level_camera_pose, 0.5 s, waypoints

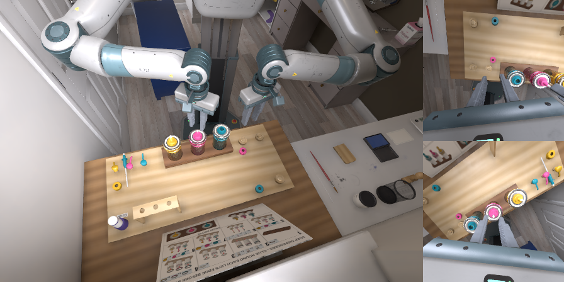R -20 590 404, 0 100 0, -92 0 40, 32. L 179 590 436, 0 100 0, -87 0 -49, 37. Base. Camera 1656, 5 87 49, 100 -5 0
R495648351500600500408500540032 L545647359500600500413500451037 B500500500

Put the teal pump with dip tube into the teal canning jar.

R495647351500600500408500540032 L545647359500600501413501451037
